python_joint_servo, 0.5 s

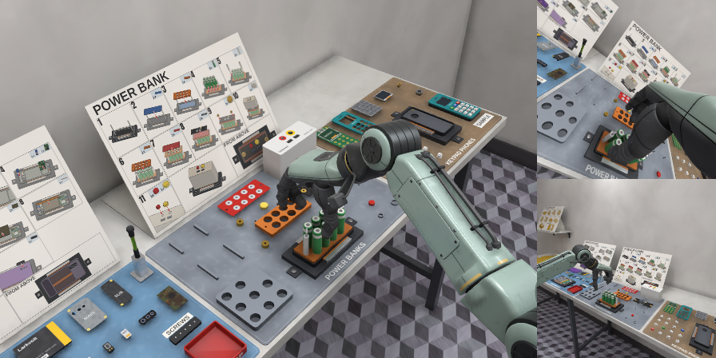R joints 10 -9 119 12 -68 -17, 521 -17 947, 9 1 -100, 99 11 10, 72, tips 23 6 149, 25 113 151, 7 82 141, -13 48 80. Torso joints 780. Base. Camera -53 497 1665, 62 -46 -64, -62 -79 -3
arm.servo_j([0.171, -0.165, 2.073, 0.203, -1.194, -0.290])
arm.gripper.move(0.072)
arm.move_thumb(0.023, 0.006, 0.149)
arm.move_index(0.025, 0.113, 0.151)
arm.move_middle(0.007, 0.082, 0.141)
arm.move_ring(-0.013, 0.048, 0.080)
torso.move(0.780)
base.move(0.000, 0.000, 0.000)

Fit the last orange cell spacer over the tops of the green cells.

arm.servo_j([0.174, -0.161, 2.069, 0.205, -1.195, -0.293])
arm.gripper.move(0.113)
arm.move_thumb(0.019, -0.009, 0.148)
arm.move_index(0.031, 0.121, 0.150)
arm.move_middle(0.008, 0.122, 0.150)
